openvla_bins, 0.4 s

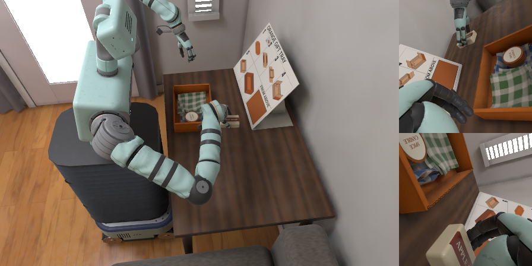R 120 -52 1243, 48 53 70, 1 -80 60, 47, tips 12 10 104, 17 69 106, 3 69 105. L -61 -350 1383, 1 61 79, -73 -54 42, 32, tips 12 -17 105, 18 -62 106, 3 -61 106. Base. Camera 1063, -1 -61 -79

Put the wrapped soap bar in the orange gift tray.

83 102 146 127 125 124 102 128 128 128 128 128 128 128 127 128 128 128 128 128 128 128 101 128 128 128 128 128 128 128 128 128 128 128 128
